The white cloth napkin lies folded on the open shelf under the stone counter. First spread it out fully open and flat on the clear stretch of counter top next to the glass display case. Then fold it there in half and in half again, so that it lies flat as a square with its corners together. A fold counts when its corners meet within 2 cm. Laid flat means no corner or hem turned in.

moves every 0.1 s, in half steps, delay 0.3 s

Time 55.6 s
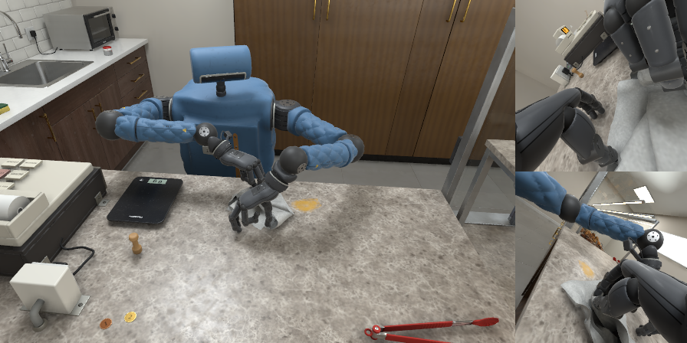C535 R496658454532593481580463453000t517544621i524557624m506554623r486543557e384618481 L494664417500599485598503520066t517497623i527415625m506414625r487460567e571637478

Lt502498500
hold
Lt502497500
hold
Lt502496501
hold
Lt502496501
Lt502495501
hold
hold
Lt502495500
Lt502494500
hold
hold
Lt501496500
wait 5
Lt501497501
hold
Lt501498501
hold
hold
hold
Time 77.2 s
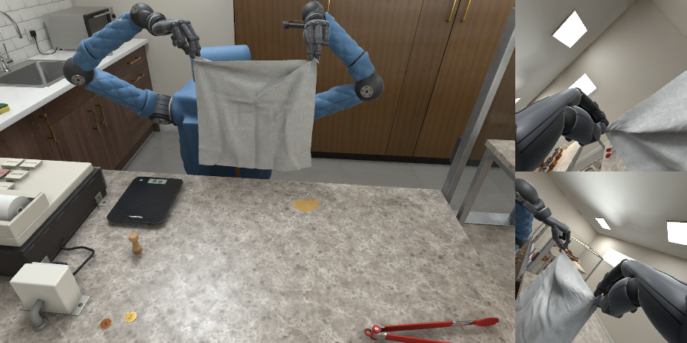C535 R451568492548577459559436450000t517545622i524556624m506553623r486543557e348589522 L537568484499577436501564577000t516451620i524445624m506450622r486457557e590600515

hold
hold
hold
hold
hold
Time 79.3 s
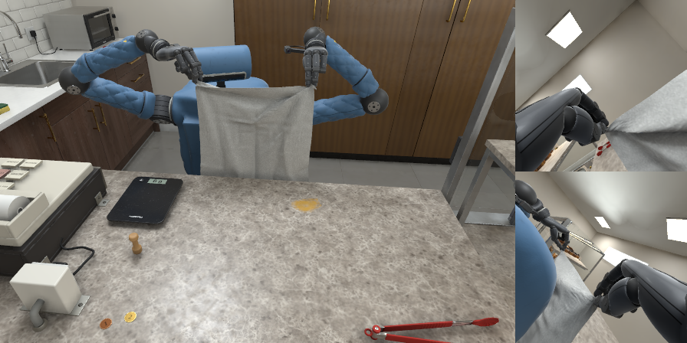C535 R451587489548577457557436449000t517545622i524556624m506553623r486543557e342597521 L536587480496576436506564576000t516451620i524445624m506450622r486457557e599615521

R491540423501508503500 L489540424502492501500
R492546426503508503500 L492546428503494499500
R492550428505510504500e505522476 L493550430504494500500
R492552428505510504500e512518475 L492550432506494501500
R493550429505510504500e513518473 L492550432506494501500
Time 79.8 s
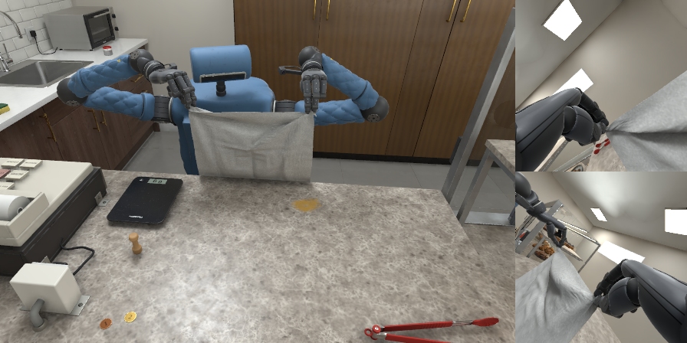C535 R449598466545578456555437445000t517545622i524556624m506553623r486543557e342604515 L534598458500578437500563578000t516451620i524445624m506450622r486457557e599620516

R493552430505512504500 L492552432506494501500
R493552430505512504500 L492552432506494501500
R491552430505510504500 L491552434507494499500
R493552430505510504500 L491552434507496499500
R494556431506512505500 L493554435508496502500e481510469
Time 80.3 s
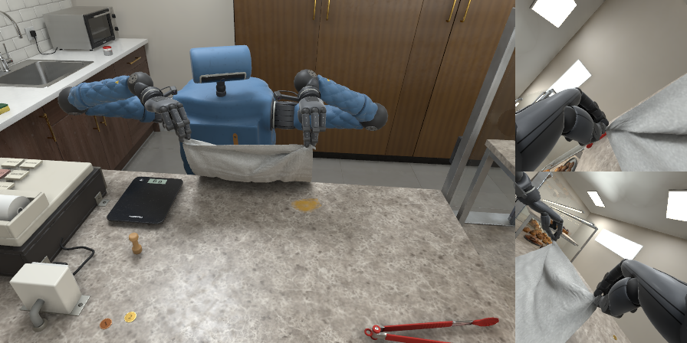C535 R447611448538581456552442437000t517545622i524556624m506553623r486543557e344609508 L532612441503581442496558581000t516451620i524445624m506450622r486457557e597624509

R493556433508512506500 L494556438508494502500e479508468
R493558435508510506500 L494558438511494501500
R493560435510510507500 L492560437513496501500
R493560435510512507500e532518469 L492560437510496502500
R494560436510512507500e536512470 L493560439510494502500
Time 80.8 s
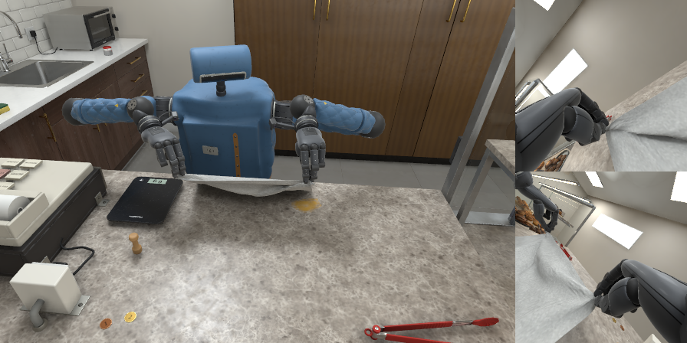C535 R445629426528586458548450428000t517545622i524556624m506553623r486543557e350615499 L530630421506586450491550586000t516451620i524445624m506450622r486457557e592627501

R494558438508512506500 L494558442511494501500
R493554439508510506500 L494552442511496501500
R494548446511508505500 L494548446511498501500
R496542452511504505500 L493542453510498502500
R495534458508502506500 L494534460510498502500e471504473
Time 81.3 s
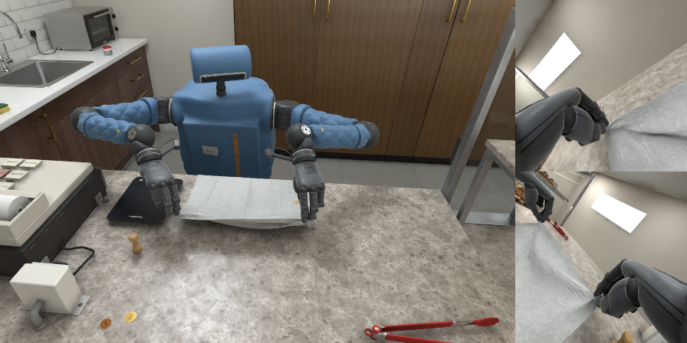C535 R443647408519592465543460419000t517545622i524556624m506553623r486543557e359619491 L529647403507592461486540591000t516451620i524445624m506450622r486457557e585632491

R494532460506500505500 L495530463510500502500
R494526464507500503500 L496524465508500502500
R496524470507500503500 L496526470508500502500
R498518477505500503500 L496518476506500501500
R497514483504500502500 L497514483504500500500
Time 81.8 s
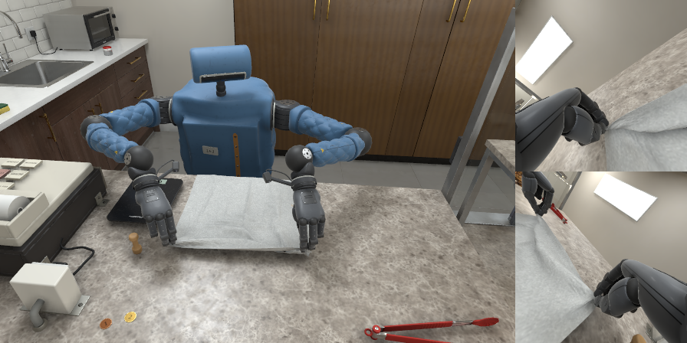C535 R442657396513595472542469415000t517545622i524556624m506553623r486543557e369624485 L528657392505595470485531594000t516451620i524445624m506450622r486457557e578634483

R498508490502502501500 L498508490
R498504495502502501500 L498504495502500501500
L498498499
hold
hold
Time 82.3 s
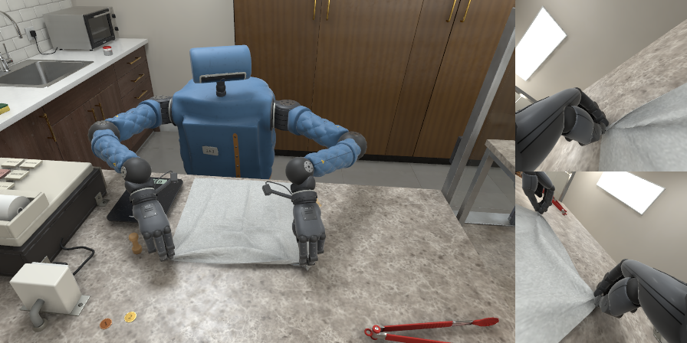C535 R441663389511597478542475413000t517545622i524556624m506553623r486543557e375627482 L527664385504597476485525596000t516451620i524445624m506450622r486457557e573636480

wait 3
R498496504
hold
R498496504
hold
hold
Rt503520490i499487495 L499496502t504484492i499512495m500507496
R499496502t501510496i499493498m500495498r500499504 L498496499t502494498i499507497m500502499r500501504
Rt500495500i500501499m500503500r500500506 Lt501509502i500498499m500493501r500503507
R499496502t499491502i500502500m500505501r500498509 L498494499t501513503i500497500m500493502r500501506
R499496502t499484502i501509501m500510501 Lt501520504i501491501m500489502r500500506
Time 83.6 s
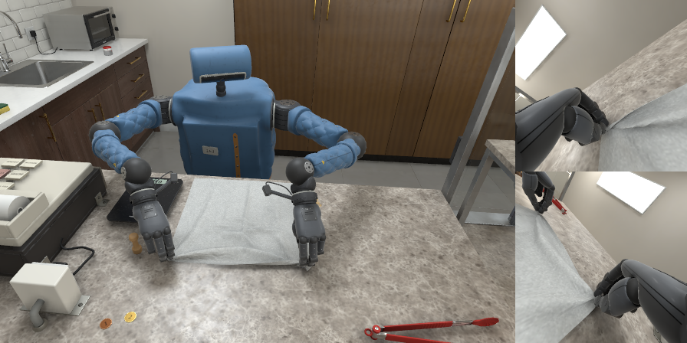C535 R441663389511597478542476413000t517545622i524556624m506553623r486543557e376627481 L527664385504597476484524596000t516451620i524445624m506450622r486458557e573636479

R499496502t499490502i500504501m500506501 L498494499t500514503i500495501m500495501r500500504
R499496502t500491500i501507500m500507500 L499494497t500510501i501493500m500492500
R497494501t500498500i500502500m500502500 L499492497t500502500i500499500m500497500
R499486502t500495500i501506500m500505500 L498486499t500505500i501495500m500493501
R499478502t500498500i500502500m500502500 L499476497t500501500i500498500m500498500
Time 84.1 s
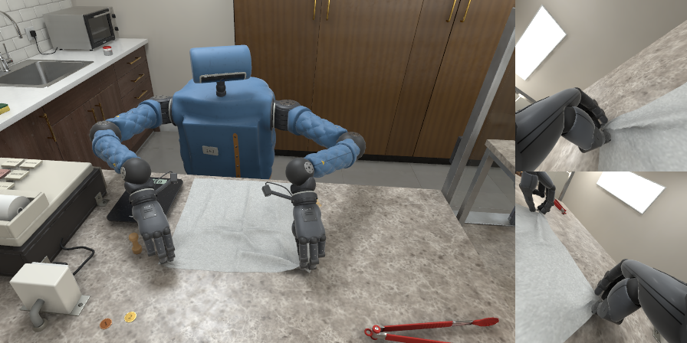C535 R441662389511597478542476413014t517531624i525562625m506562625r487540566e377627481 L527663384504597476484524596014t517469624i525438625m506440624r487460566e572635479

R499466502t500496500i500504500m500504500 L502464496t500504500i500495500m500496500
R497458505t500498500i500502500m500502500e512478499 L501456498t500502500i500498500m500499500
R502452514502504501500t500498500i500502500m500502500 L499450506503504499500t500503500i500497500m500497500
R503448526505510503500 L501448518505508498500t500501500i500499500m500499500e496472500
R508446544510518502500 L500446538511516501500
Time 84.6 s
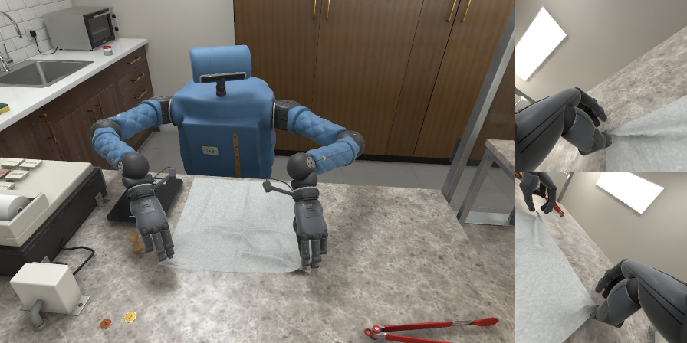C535 R441657388511597478542475413025t517526624i525568624m506568625r487540566e378626481 L527658382504597476484524596025t517474624i525432625m506433624r487460566e571634478

R513446559514526504500t500501500 L502446554515522500500t500499500i500501500m500501500
R514446564518530504500i500499500m500499500 L502446563518524499500
R515444567520530505500i500498500m500498500 L499446564518526499500t500498500i500502500m500502500
R514446566518530504500t500504500i500499500 L497448563518526499500t500495499
R514450561515528505500t500501500i500499500 L497452558518522499500t500499500
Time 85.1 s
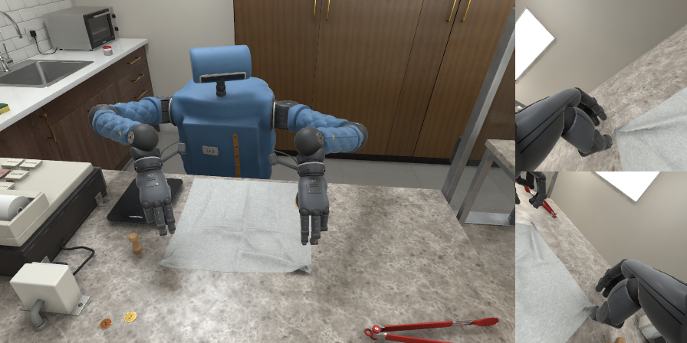C535 R443644398506599485528484405027t517525624i526569624m506569625r487540566e378614484 L527644391502599485497515599027t517475624i525431625m506432624r487460566e572627480

R509464546512520503500t500504499i500499499m500498499e528464511 L500462544513516500500
R504476530508512502500t500499500i500499500m500499500e519478507 L498476528509510500500e498486504
R500488515 L498488514504506500500e497490501
hold
hold
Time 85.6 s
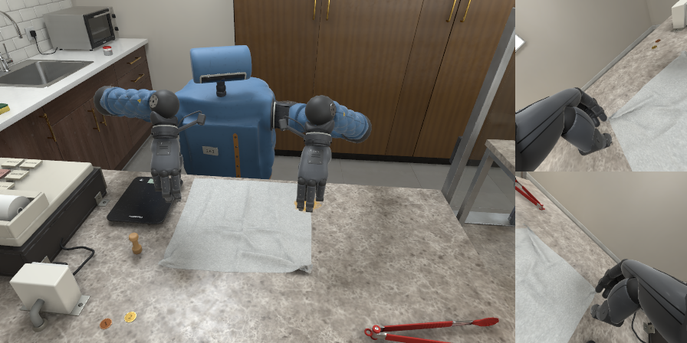C535 R447632413500600498505498400021t517529623i525566624m506566624r487540566e384601488 L527633405500600499517501599023t517472624i525433625m506433624r487460566e575622483

hold
hold
hold
R493516490500508500500 L498516490498494499500i500501500
R489536475497514501500 L500536476496488500500i500501500
R488554464496520500500t500504499i500499499m500498499 L502554463496484500500t500496499i500502499m500502499
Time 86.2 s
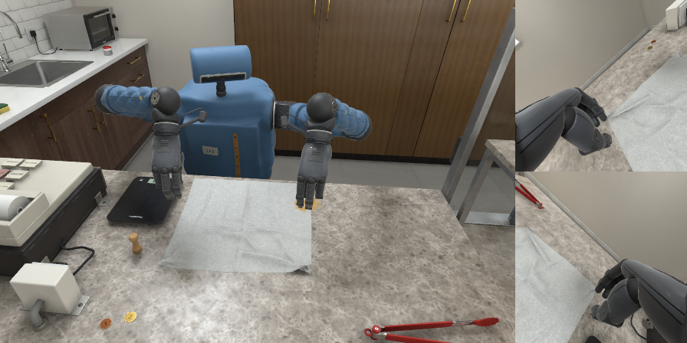C535 R447631414500600499504499400022t517527623i525566624m506566624r487540566e385600488 L527632406500600500519500598023t517473624i525433625m506433624r487460566e575620484

R488562459496524500500t500501500i500499500m500499500 L501560459496480500500t500499500i500501500m500500501
R484566458496524500500t500504499i500499500m500498499 L500562458495480502500t500496499i500501500m500501500
R485564460494522499500t501508498i500496500m500496499r500500498e527534479 L501562459493480501500t500501500
R488558468496518500500t501514496i499493498m500493498r500500497e522532486 L502558468496486500500
R492548479497512501500t500496501i500501500m500502501r500500501e518528489 L499548478498492499500
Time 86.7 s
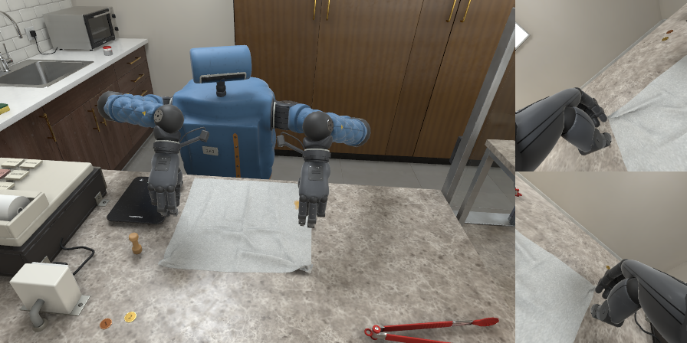C535 R445642407500600498490498401020t517529623i525566624m506565624r487540566e388605485 L528643399501600498507502600020t517471623i525435624m506434624r487460566e574625482

R495544487 L498542486498496499500e491518491
R495534491 L497536492
R498524499i500501501 L498524499
R498524504 L499522502
R497516501 L499514502
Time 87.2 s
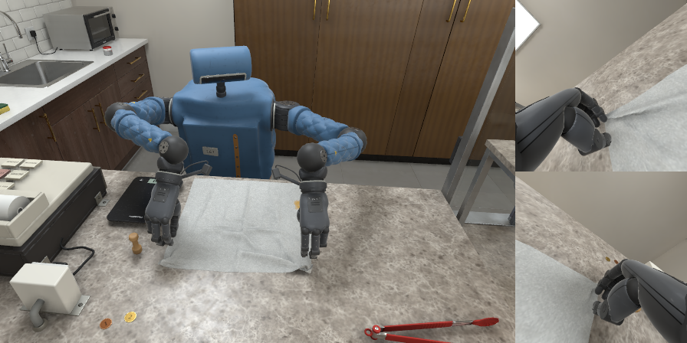C535 R442657398499600495476495403011t517535622i525563624m506562624r487540565e392612481 L528658390501600495496505600020t517471623i525435624m506435624r487460566e572631479

R497508503 L499506502
L498500504
R498498504
Lt500498500m500501500
Lt500494499i500503499m500503499r500500498
